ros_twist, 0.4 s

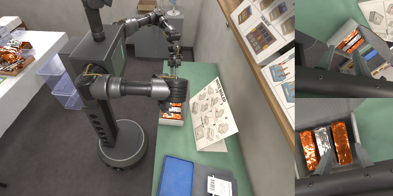R 455 -76 117, 41 2 -91, -2 -100 -3, 50. L 473 207 190, 10 -58 -81, 54 -65 53, 43. Base. Camera 399 -720 978, -10 65 -75, 99 12 -2

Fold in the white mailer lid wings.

right_twist: {linear: {x: -0.011, y: -0.181, z: 0.070}, angular: {x: 0.54, y: 0.27, z: -0.40}}
right_gripper: {position: 0.041}
left_twist: {linear: {x: 0.082, y: -0.009, z: 0.080}, angular: {x: -0.52, y: 0.53, z: 0.21}}
left_gripper: {position: 0.043}
cmd_vel: {linear: {x: 0.000, y: 0.000}, angular: {z: 0.000}}
